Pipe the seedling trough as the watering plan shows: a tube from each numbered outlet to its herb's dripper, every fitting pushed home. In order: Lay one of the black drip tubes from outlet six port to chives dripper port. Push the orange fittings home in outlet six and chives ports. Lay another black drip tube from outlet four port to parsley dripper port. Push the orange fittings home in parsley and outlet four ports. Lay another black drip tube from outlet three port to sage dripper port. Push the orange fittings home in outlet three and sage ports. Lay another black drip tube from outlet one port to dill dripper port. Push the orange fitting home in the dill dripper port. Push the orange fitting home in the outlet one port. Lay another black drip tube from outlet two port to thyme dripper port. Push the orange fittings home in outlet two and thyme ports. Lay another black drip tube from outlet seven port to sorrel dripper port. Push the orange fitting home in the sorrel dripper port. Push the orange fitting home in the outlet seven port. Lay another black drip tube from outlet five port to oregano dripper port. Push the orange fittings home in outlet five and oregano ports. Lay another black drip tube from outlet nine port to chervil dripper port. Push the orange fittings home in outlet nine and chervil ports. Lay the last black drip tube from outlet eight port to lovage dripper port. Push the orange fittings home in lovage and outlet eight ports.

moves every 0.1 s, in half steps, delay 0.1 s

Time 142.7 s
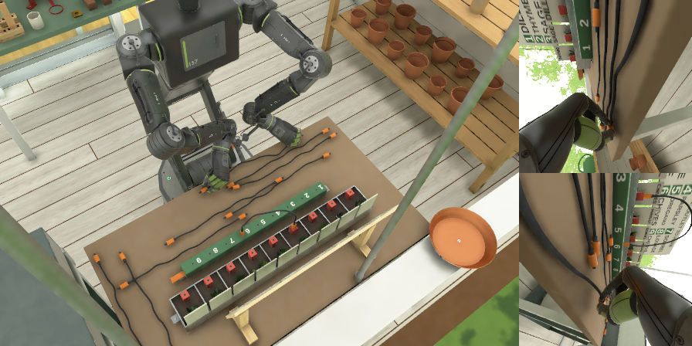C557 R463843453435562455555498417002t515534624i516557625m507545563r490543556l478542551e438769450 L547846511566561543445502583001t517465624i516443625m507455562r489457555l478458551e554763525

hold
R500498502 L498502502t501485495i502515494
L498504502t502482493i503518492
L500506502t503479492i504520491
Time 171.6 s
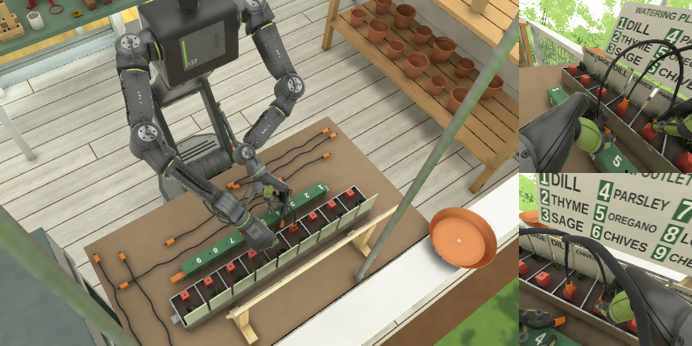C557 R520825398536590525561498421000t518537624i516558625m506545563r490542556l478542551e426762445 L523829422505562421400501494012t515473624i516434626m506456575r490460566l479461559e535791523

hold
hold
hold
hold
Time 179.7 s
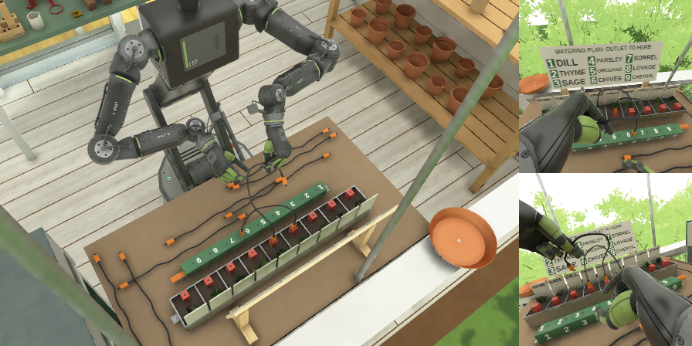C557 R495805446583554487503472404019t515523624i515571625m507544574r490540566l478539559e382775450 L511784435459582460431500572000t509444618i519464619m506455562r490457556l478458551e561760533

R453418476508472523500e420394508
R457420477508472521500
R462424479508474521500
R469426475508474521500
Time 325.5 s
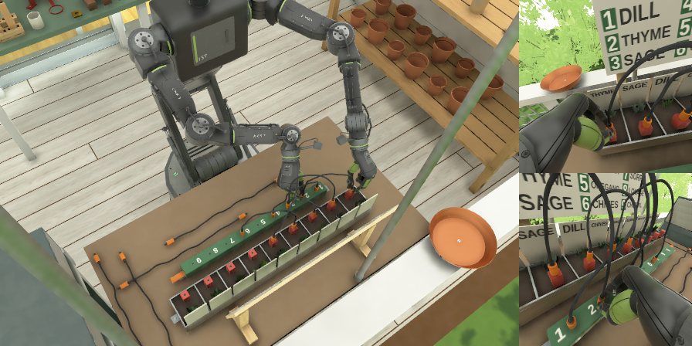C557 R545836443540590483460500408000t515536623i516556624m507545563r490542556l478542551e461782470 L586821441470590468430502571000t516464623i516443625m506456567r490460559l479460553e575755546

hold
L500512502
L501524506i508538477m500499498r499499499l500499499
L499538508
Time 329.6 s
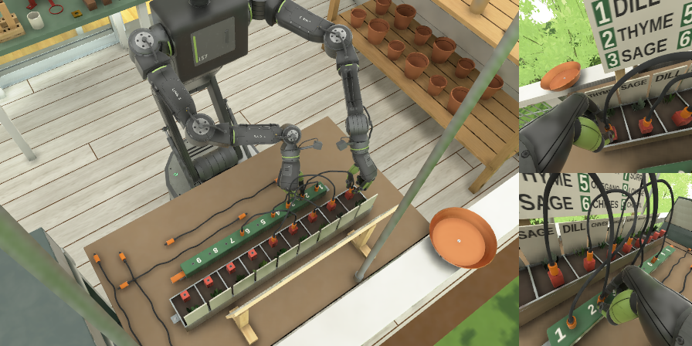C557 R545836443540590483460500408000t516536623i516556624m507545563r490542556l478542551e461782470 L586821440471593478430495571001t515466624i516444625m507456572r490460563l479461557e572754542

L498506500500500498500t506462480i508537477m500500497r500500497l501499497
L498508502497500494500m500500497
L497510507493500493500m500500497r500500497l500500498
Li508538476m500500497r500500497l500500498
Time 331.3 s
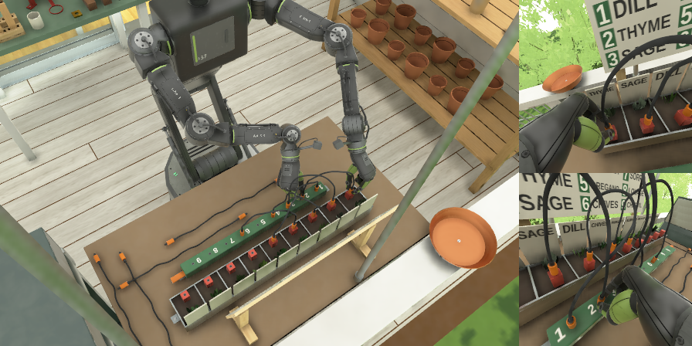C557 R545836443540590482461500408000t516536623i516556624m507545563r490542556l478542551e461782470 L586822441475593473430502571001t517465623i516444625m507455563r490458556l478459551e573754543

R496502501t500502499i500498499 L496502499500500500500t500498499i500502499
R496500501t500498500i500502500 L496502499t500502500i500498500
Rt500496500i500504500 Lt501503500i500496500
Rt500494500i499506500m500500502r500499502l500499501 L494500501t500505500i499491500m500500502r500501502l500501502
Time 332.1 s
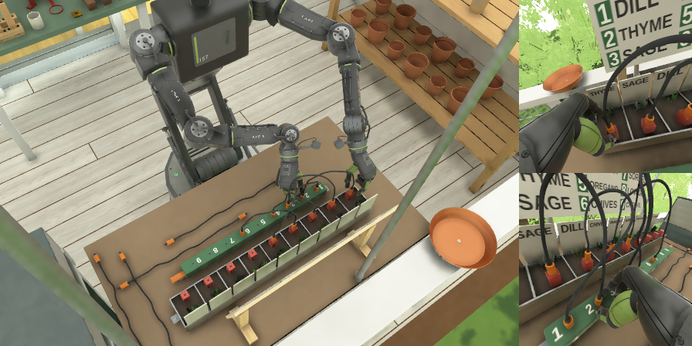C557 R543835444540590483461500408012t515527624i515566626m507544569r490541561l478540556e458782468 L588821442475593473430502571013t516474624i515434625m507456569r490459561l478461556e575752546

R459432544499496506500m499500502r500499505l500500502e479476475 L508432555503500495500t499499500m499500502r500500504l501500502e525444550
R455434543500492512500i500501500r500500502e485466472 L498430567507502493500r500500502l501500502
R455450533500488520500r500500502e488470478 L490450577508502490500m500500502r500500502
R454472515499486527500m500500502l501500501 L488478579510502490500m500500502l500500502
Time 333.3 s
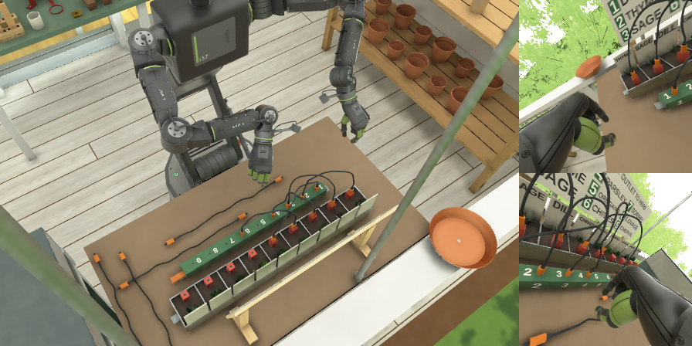C557 R510822449489598482499482402012t515527624i515566626m506543574r490540566l478539559e444769455 L587814492498600491433505574012t515473624i515434625m506457574r490460566l478461559e586741586

R475506494498484531500 L494518532520504478500e501514492
R483506495497484529500 L493516520524504473500e501508471
R487506496499484529500 L494514513523504471500
R489504498497484529500 L494512511523506471500
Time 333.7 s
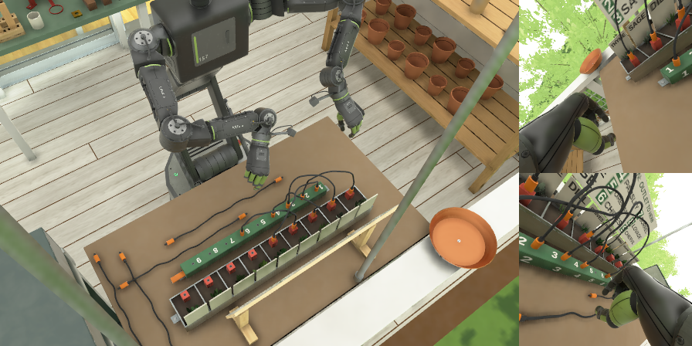C557 R505824447472594478514482403012t515527624i515566626m506543574r490540566l478539559e445767455 L587817497514599505436506577012t515473624i515434625m506457574r490460566l478461559e586743584

R488510500497482529500 L494518513525504471500
R488508500497482529500 L494516511523504471500e496520454
R488508500497484529500 L492518512523504471500e493522450
R488508500497484529500 L494520513523504471500e491520449
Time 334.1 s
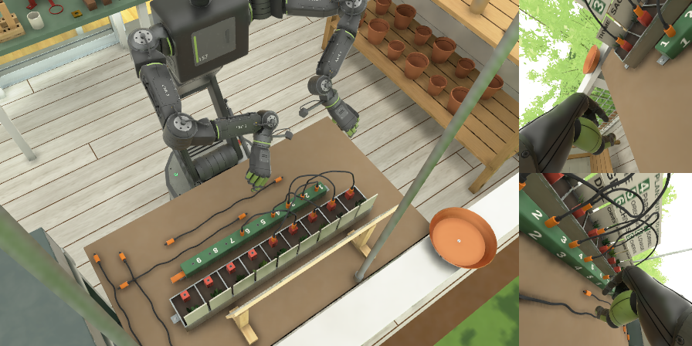C557 R502826447453583471532486406012t515527624i515566626m506543574r490540566l478539559e449765456 L587822501538589523440505580012t515473624i515434625m506457574r490460566l478461559e585745572

R488508500497484529500 L496518511523506471500e489526451
R488508500497484529500 L496520511525506471500e489528453
R488510500497484529500 L496522513523504471500e487524450
R492512499497484529500 L496522511523504471500
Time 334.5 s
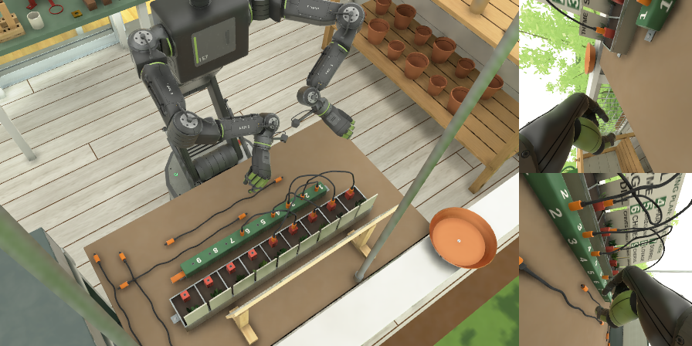C557 R500828446439570462546492412012t515527624i515566626m506543574r490540566l478539559e452764458 L588826504558574536444503583012t515473624i515434625m506457574r490460566l478461559e582750562

R492518501499484527500 L496528509522504474500
R490534500499490516500 L495540507513502483500
R490548500 L497550507505502493500e492552491
R494534501 L499534504e496544503
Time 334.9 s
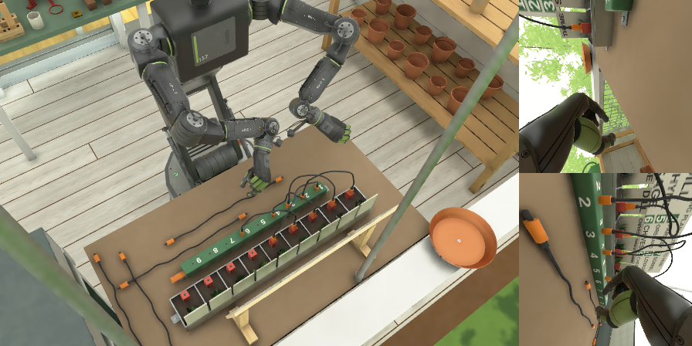C557 R498834446434561457553499415012t515527624i515566626m506543574r490540566l478539559e455766460 L588833505567561542446502584012t515473624i515434625m506457574r490460566l478461559e580755555

L499512504e498518502
hold
hold
R496500499
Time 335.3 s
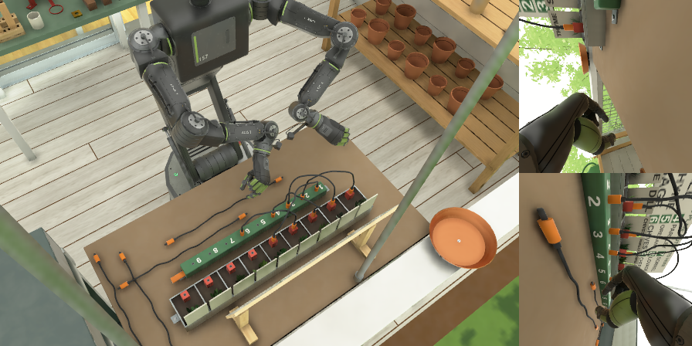C557 R498836446434561457553498415012t515527624i515566626m506543574r490540566l478539559e455769461 L588837506567561541446502584012t515473624i515434625m506457574r490460566l478461559e579760556

hold
L496496501
L496494501
hold
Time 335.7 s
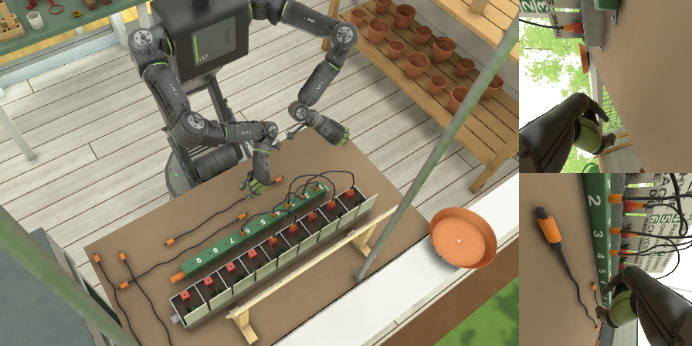C557 R498837446434561457553498415012t515527624i515566626m506543574r490540566l478539559e455769460 L588836506567561541447502584012t515473624i515434625m506457574r490460566l478461559e579760556

hold
hold
B500497500
B500490500
B500479500
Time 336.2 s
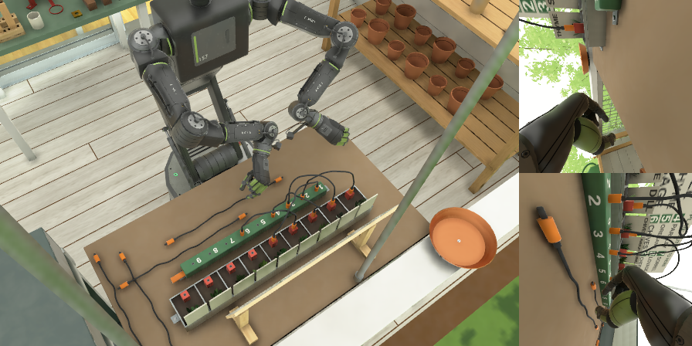C557 R498836446434561457553498415012t515527624i515566626m506543574r490540566l478539559e454769460 L588836506567561541446502584012t515473624i515434625m506457574r490460566l478461559e579760556

B501468501
B501458501
B501450501
B501444501
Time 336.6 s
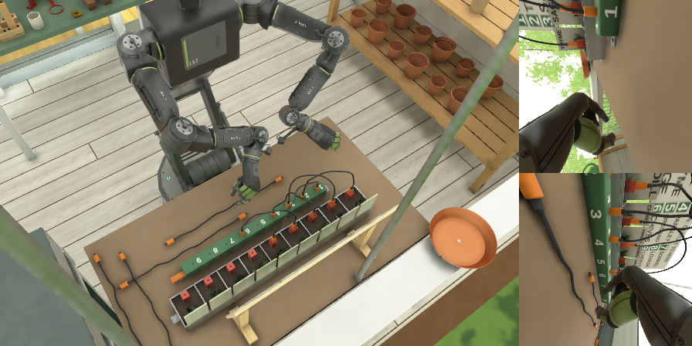C557 R485837437434561457553498415012t515527624i515566626m506543574r490540566l478539559e438769449 L574836497567561541446502584012t515473624i515434625m506457574r490460566l478461559e563760545

B502440501
B502438501
B501437501
B501440501
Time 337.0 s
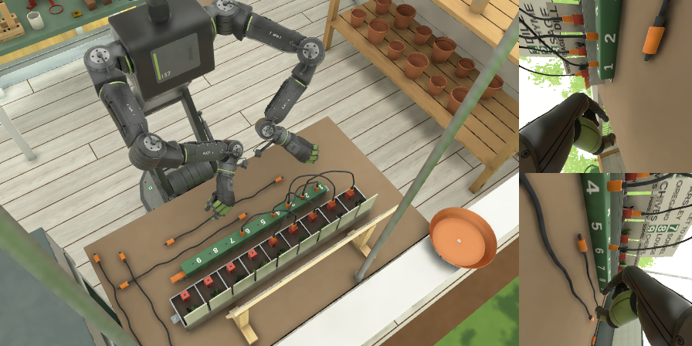C557 R466836423434561457554498416012t515527624i515566626m506543574r490540566l478539559e423769438 L556836484567561542446502584012t515473624i515434625m506457574r490460566l478461559e547760534

L498498502 B501444500
B501450500
B501458501
B501467501
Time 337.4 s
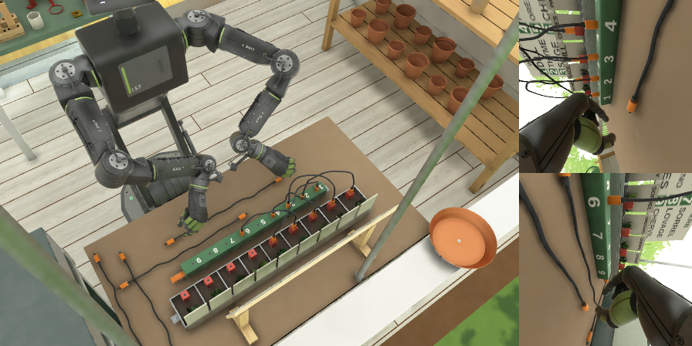C557 R443837408434562457554498416012t515527624i515566626m506543574r490540566l478539559e399769421 L533836468567561542446502584012t515473624i515434625m506457574r490460566l478461559e523760517

B501478500
B500489500
hold
hold
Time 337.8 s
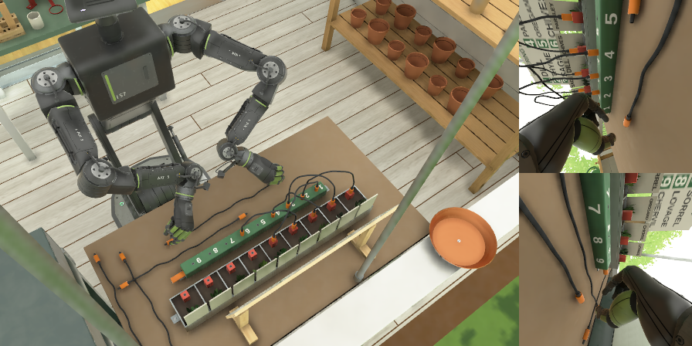C557 R437837403434562457554498416012t515527624i515566626m506543574r490540566l478539559e394769418 L526836464567561542446502584012t515473624i515434625m506457574r490460566l478461559e518760514

hold
hold
hold
R496518503500498500500 L489514494
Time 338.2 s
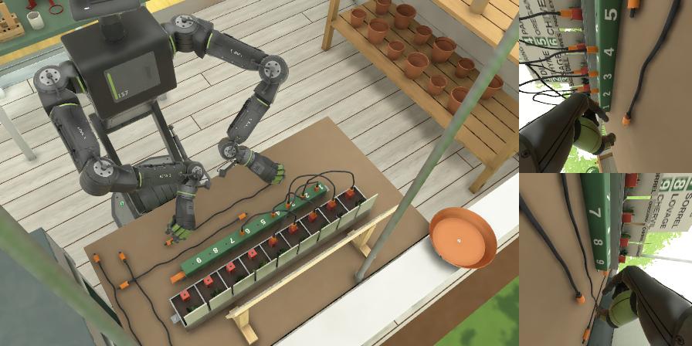C557 R438837404434561457554498416012t515527624i515566626m506543574r490540566l478539559e394769418 L527837465567561542446502584012t515473624i515434625m506457574r490460566l478461559e518760514

R500536510500496500500 L486530492500498500500
R500538512500496500500 L489532494
R499530508 L491524496500498500500
R497524505500498498500 L494518499
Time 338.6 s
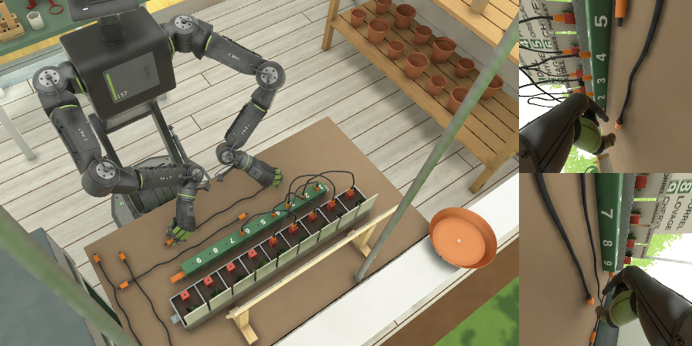C557 R438844405435561455556499417012t515527624i515566626m506543574r490540566l478539559e395774420 L525842463566561543445501583012t515473624i515434625m506457574r490460566l478461559e516765511

R496516501 L496512501
R496512501 L498512500
R498512500 L498510500
L498504500
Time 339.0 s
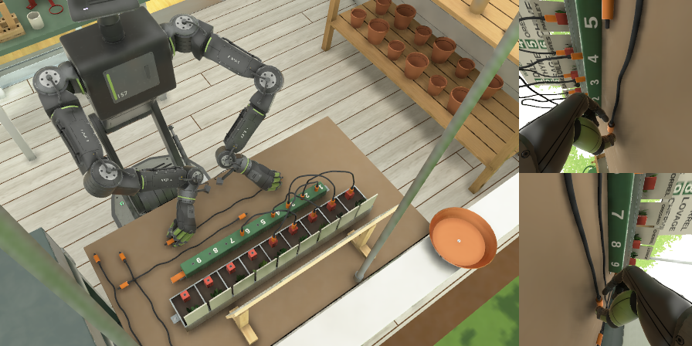C557 R437848406436562455556498417012t515527624i515566626m506543574r490540566l478539559e395776421 L525846463566561543444501583012t515473624i515434625m506457574r490460566l478461559e515767510

hold
hold
R498500500t501501500 L496498503
hold
R498502498 L496500503t501499500
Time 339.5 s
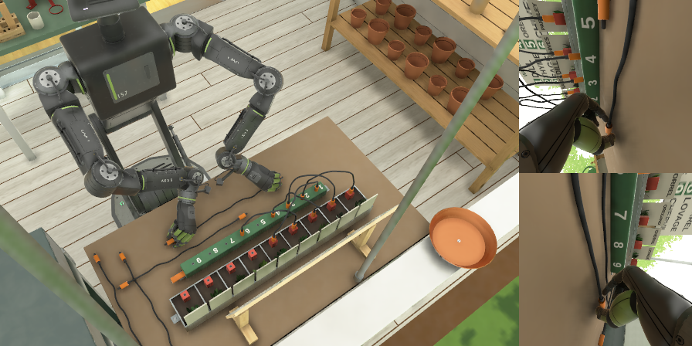C557 R438848405436562455556498417012t514527624i515566626m506543574r490540566l478539559e395776421 L524847463566561543445502583012t515473624i515434625m506457574r490460566l478461559e515768510

R498504498t502501500 L496502503
hold
hold
hold
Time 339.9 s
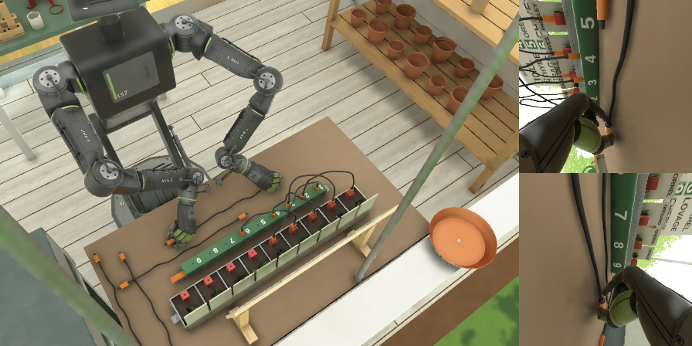C557 R438848405436562455556498417012t513527624i515565625m506543574r490540566l478539559e395777421 L524847463566561543445502583011t514472624i515433625m506457574r490460566l478461559e515768510

R494504501t502505500i501495500 L498502502t501495500i500505500
R492504501 L500504502
Rt502505500i501494500 Li500506500
Rt501505500i501492499 Lt501495500i501506500
Rt501505500i501492499 Li501507500
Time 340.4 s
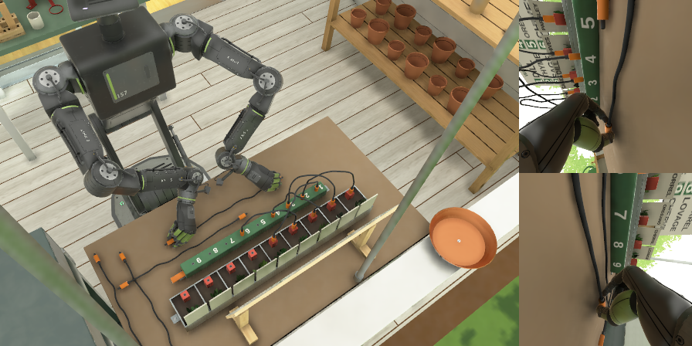C557 R438848405436562454556497417008t514531624i515564626m506543574r490540566l478539559e395777421 L524847463567561543445502583006t514468624i515436626m506457574r490460566l478461559e515768510

Rt501505500i501491499 Lt501496500i501508499
Rt501505500i501491499 Lt501495500i502510499
Rt501501500 Lt501500500
Rt502507497i502489496m500500499r500500499 Lt501493498i502512497
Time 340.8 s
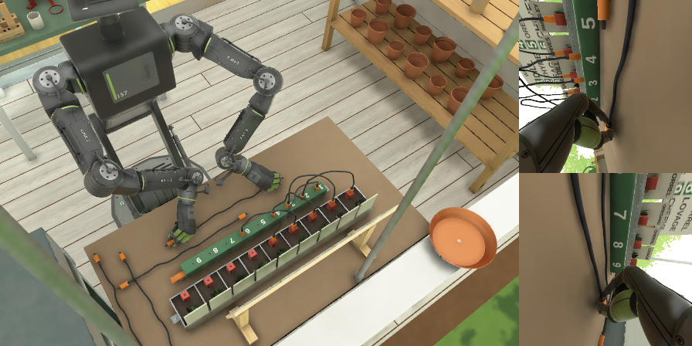C557 R438848405436562454556497417003t514535625i515561627m506543574r490540566l478539559e395777421 L524847462567561542445503583002t514465625i515439627m506457574r490460566l478461559e515768510

Rt502514495i503482493m500500497r500500497l501501498 Lt502486495i503518493m500500497r500500497l501500497
R494504503504500499500t503519493i504477491 L497504507500498502500t502480492i504523490
R494496503510500490500i504478491m500500497r500500497l501501497 L495496505494500513500i504522491m500500497r500500497
R497486505516500479500m500500497r500500497e469478473 L494486503486500523500t502481493i504523491m500500497r500500497l501500498e523474535
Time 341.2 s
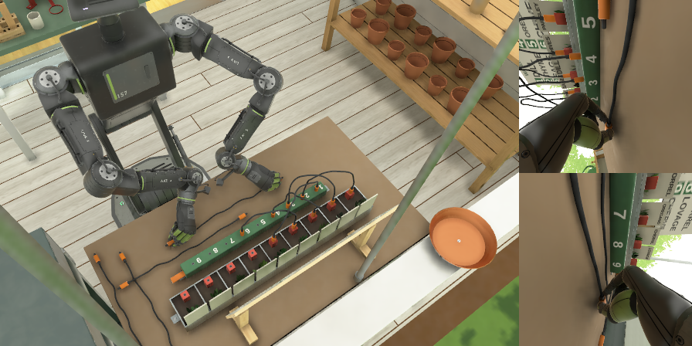C557 R438848405437563455556497417000t514536624i515560626m506544572r490540563l479540557e395776421 L524847463566562542444503583000t515463624i515440626m506457572r490460563l479461557e515768510

R501482506520500474500m500500497l500500498 L492480499483500528500m500500497r500500497l501500498e524470542
R505480507519500472500t502513496i503485495m500500497r500500497l500500498 L489478496481500528500t502487496i503517494m500500497l500500498e520476541
R505484507519500472500t501508498i502490497m500500497l500500498 L487482494481500528500t501491498i502512497m500500497r500500497l500500498
R507484507519500472500m500500497r500501497l500501498 L487484494483500528500t501490497m500500497l500500498
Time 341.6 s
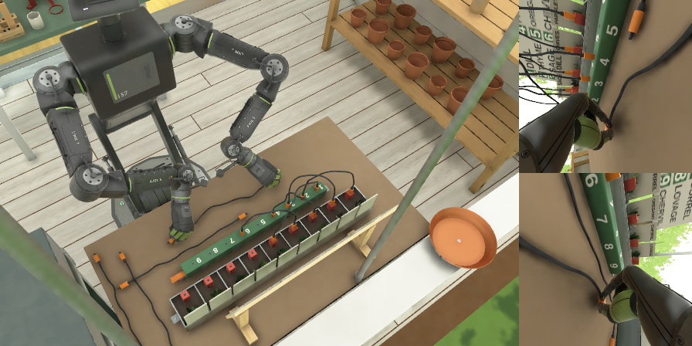C557 R439845407453582466556498417001t515535624i516559626m506544568r490540560l479540554e385772414 L522844462549581531444502583001t515465625i516441626m506456568r490460560l479461554e520762521

R509486506519500472500t501509497m500500497r500501497l500501498 L489486494482500526500i502511497m500500497r500499497l500499498
R509488506517500472500m500500497l500501498 L488486492480498526500m500500497
R507488507518500474500 L488486492481498528500
R508488509518500474500m500501498r500501499l500501499 L489488494483500528500m500499498r499499499l500499499
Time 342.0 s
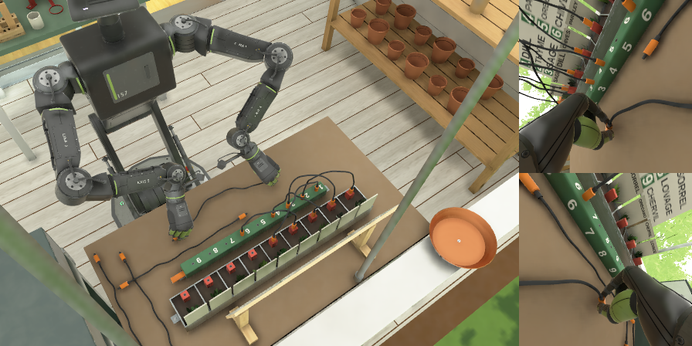C557 R442843409471593479556498417002t515535624i516559626m506544564r490541557l478541552e376771410 L519842460530593519443501582001t515465625i516441627m506456564r491459557l479460552e523760531

R508488509519500472500e461496489 L489488494482500526500
R507488507518500474500 L489488494482500524500
R502490502511500484500r499501499 L491492498489500516500r500498499l500499499
hold
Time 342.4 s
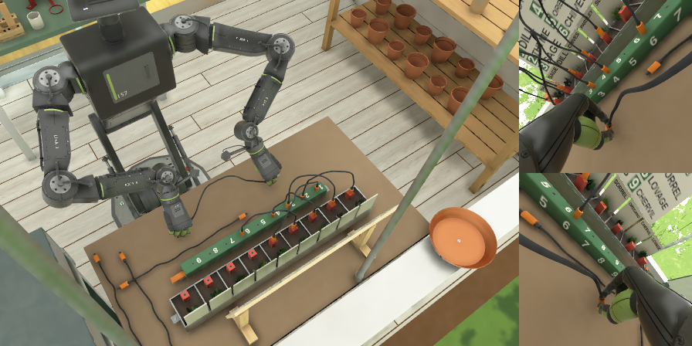C557 R445841411488599490555499417002t515535624i516559626m506545563r490542556l478542551e368771408 L516840458514599508443501582002t515465625i516441627m506455563r490458557l478459551e524759539

hold
hold
hold
R498498502
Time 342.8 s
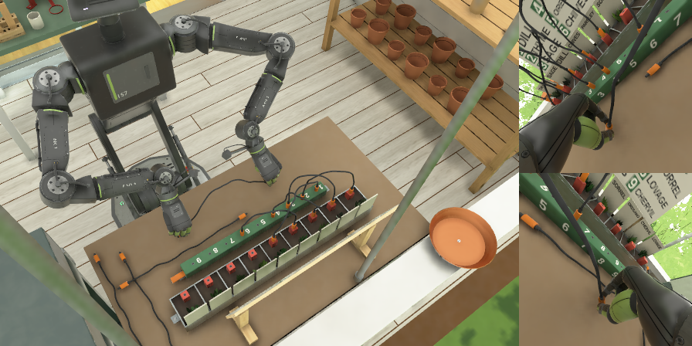C557 R445842411488599491555499417002t515535624i516559626m506545563r490542556l478542551e368771408 L516840458514599508443501582002t515465625i516441627m506455563r490457556l478458551e524759539

R498500502 L498498502
hold
L498498502
hold
Lt502489496
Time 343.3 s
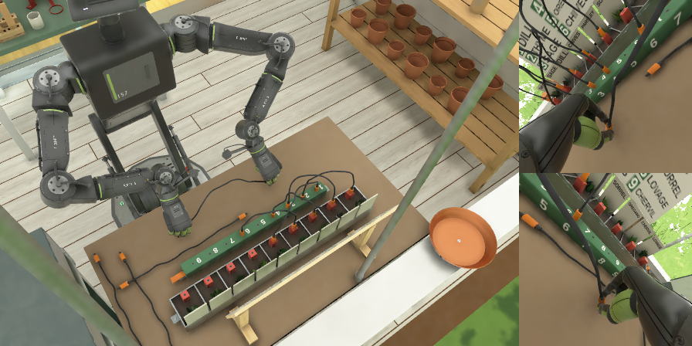C557 R445842411488599491555499417002t515535624i516559626m506545563r490542556l478542551e368771408 L516840458514599508443501582002t515465625i516441627m506455563r490457556l478458551e524759539

R500494502500500498500t502511497i501488496 L496494499498498500500t502487496i501512496e502492498
R510476500504502491500t502514496i502485495 L485482495491488504500t503484495i502515495
R520456496509504482500t502515495 L473470487481478508500i502515494
R524448496513504479500 L467466484477474510500
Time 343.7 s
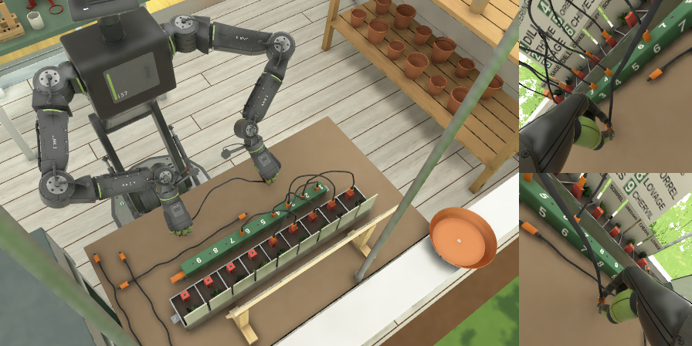C557 R447839411492599493554498416002t515535624i516558626m506545563r490542556l478542551e367770408 L514838457511599504438504579001t516465625i516442627m506455563r490457556l478458551e524758539

R524446498514504479500 L465464484478472512500i502516494
R524446498512504477500e485484495 L465466484478472512500t501484495
R526448497512504477500e487482494 L467466484478472512500
R526448497512502477500 L467466484478474512500
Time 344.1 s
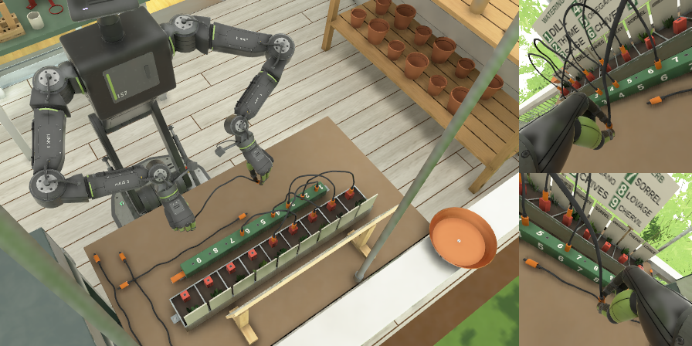C557 R455826410511599504551498414002t515535624i516559626m506545563r490542556l478542551e363766407 L506830452502599486421510560001t516465625i516441626m506455563r490457556l478458551e524761537

R526448497512502477500 L467468486477474510500
R526450497513504479500 L467468484477472510500
R527454493513504479500 L466470482476472513500
R532460488512504477500 L468476479478474512500e492512467
